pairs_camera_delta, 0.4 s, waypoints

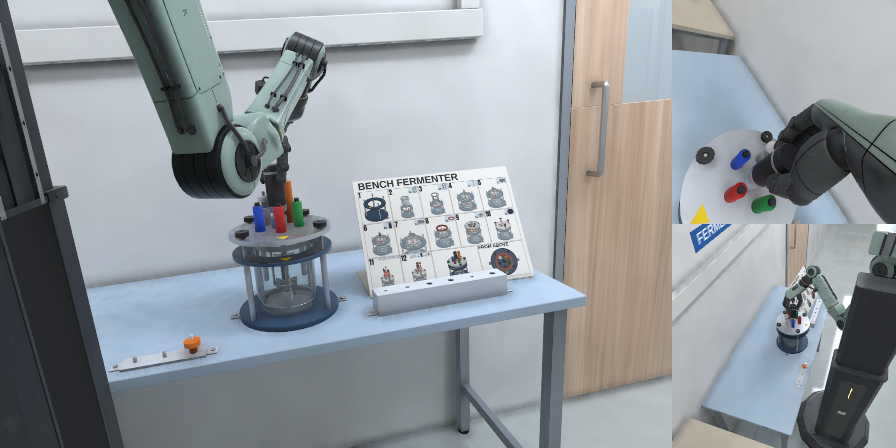R -137 -109 963, 9 97 22, -66 -11 75, 33, tips 20 29 148, 32 81 150, 8 81 149, -14 52 67. Base. Camera 439, -8 -97 -24

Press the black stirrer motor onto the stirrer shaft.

position x=+0 y=+4 z=+0 rotation rx=+0.1 ry=+0.0 rz=+0.0 grip=-14 thumb thumb_x=+4 thumb_y=+33 thumb_z=-11 index index_x=-3 index_y=-19 index_z=-6 middle middle_x=-1 middle_y=-15 middle_z=-6 ring ring_x=+0 ring_y=-1 ring_z=+0 | base forward=+0 left=+0 turn_left=+0.0
